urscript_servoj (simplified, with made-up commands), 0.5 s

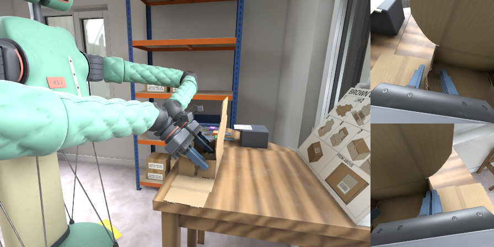R joints 84 44 -102 128 25 -81 96, 721 -111 846, 76 -1 -65, -2 -100 -1, 2. L joints 83 41 -103 127 23 -79 95, 715 76 832, 76 -4 -64, -5 -100 0, 40. Torso joints 589. Base. Camera 802 -664 1110, -24 94 -24, 97 25 1
right: servoj([1.4597, 0.7721, -1.7847, 2.2316, 0.4437, -1.4056, 1.6720])
right: rq_move(250)
left: servoj([1.4428, 0.7181, -1.8034, 2.2190, 0.4015, -1.3856, 1.6618])
left: rq_move(163)
set_torso([0.589])
set_base([0.000, 0.000, 0.0000])

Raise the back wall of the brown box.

right: servoj([1.4576, 0.7716, -1.7859, 2.2278, 0.4429, -1.4024, 1.6718])
right: rq_move(255)
left: servoj([1.4405, 0.7180, -1.8042, 2.2181, 0.3911, -1.3847, 1.6647])
left: rq_move(255)
set_base([0.000, 0.000, -0.0002])
